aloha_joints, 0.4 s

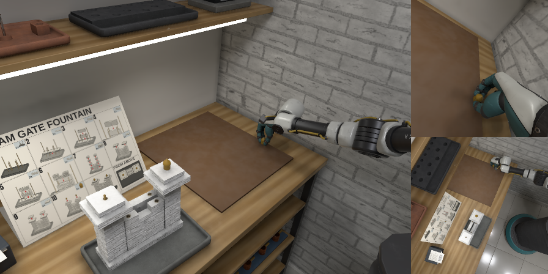R joints 12 55 45 34 -42 35, 334 -779 826, 0 0 -100, 50 -87 0, 9, tips 15 35 124, 24 60 125, 6 59 125, -10 40 61, -21 39 55. Torso joints 390. Base. Camera 464 343 1575, 8 -82 -56, -99 -14 6
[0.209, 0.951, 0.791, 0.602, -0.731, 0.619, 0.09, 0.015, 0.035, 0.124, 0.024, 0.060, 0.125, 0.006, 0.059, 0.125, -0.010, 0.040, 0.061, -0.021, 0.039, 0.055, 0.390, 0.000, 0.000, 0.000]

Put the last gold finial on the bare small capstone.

[0.066, 1.064, 0.980, 0.677, -0.807, 0.742, 0.00, 0.016, 0.044, 0.121, 0.023, 0.054, 0.123, 0.005, 0.055, 0.123, -0.010, 0.041, 0.058, -0.021, 0.041, 0.051, 0.390, 0.000, 0.000, 0.000]
